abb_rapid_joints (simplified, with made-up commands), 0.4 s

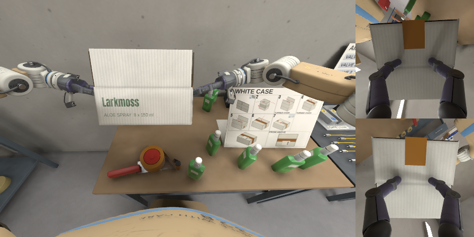R joints 92 27 -98 66 -18 65 16, 459 -25 306, -27 93 -23, -81 -9 58, 60, tips 0 -38 146, 0 38 147. L joints 105 63 -122 76 4 80 24, 427 283 307, -6 -97 -22, 81 8 -58, 60, tips 0 38 146, 0 -38 147. Torso joints 556. Base. Head 4 48. Camera 98 7 564, 66 5 -75, 7 -100 0
T_ROB_R: MoveAbsJ [91.5,26.9,-97.7,66.0,-17.8,65.3,15.7], v10, fine, tool0;
T_ROB_R: g_MoveTo 59.8;
T_ROB_R: Set_thumb [0.0,-38.2,146.0];
T_ROB_R: Set_index [0.0,38.2,146.7];
T_ROB_L: MoveAbsJ [104.7,62.7,-122.4,76.2,4.2,80.2,24.3], v10, fine, tool0;
T_ROB_L: g_MoveTo 59.8;
T_ROB_L: Set_thumb [0.0,38.4,146.1];
T_ROB_L: Set_index [0.0,-38.0,146.6];
Set_torso [556.4];
Set_base [0.0,0.0,0.0];
Set_head [4.0,48.1];

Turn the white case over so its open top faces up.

T_ROB_R: MoveAbsJ [96.5,22.9,-104.7,63.8,-17.0,65.0,9.0], v80, fine, tool0;
T_ROB_R: g_MoveTo 64.8;
T_ROB_R: Set_thumb [0.0,-39.0,146.3];
T_ROB_R: Set_index [0.0,41.4,148.4];
T_ROB_L: MoveAbsJ [112.9,59.9,-133.4,78.3,4.5,76.3,15.6], v150, fine, tool0;
T_ROB_L: g_MoveTo 66.1;
T_ROB_L: Set_thumb [0.0,40.0,146.9];
T_ROB_L: Set_index [0.0,-41.9,148.3];
